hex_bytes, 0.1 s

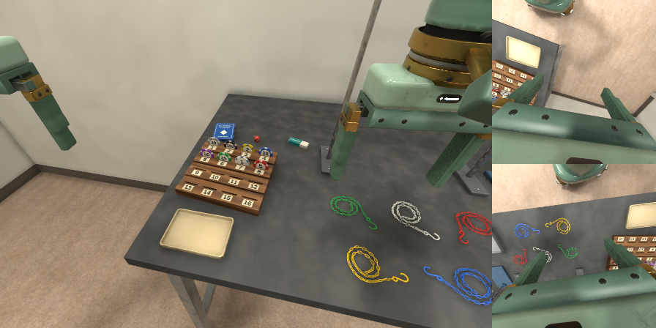R 175 191 202, 0 100 -1, -100 0 10, 110. L -306 177 257, 0 100 -1, -100 0 9, 110. Camera 419, 0 66 75, 100 0 0

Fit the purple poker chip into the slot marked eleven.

7FF8098848008008000007FA801884800800800000
